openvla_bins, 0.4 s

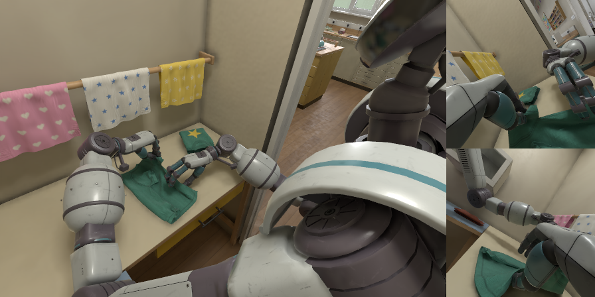R -177 138 874, -62 77 13, -55 -30 -78, 52, tips 21 22 153, 30 94 155, 6 94 155. L -279 25 908, 15 47 87, -54 78 -33, 0, tips 21 -48 154, 31 -64 155, 7 -62 154. Base. Camera 1526, 12 -78 -61

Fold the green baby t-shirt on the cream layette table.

130 129 131 128 128 128 77 128 133 128 128 122 128 128 122 128 128 128 128 128 128 128 0 128 128 128 128 128 128 128 128 128 128 128 128
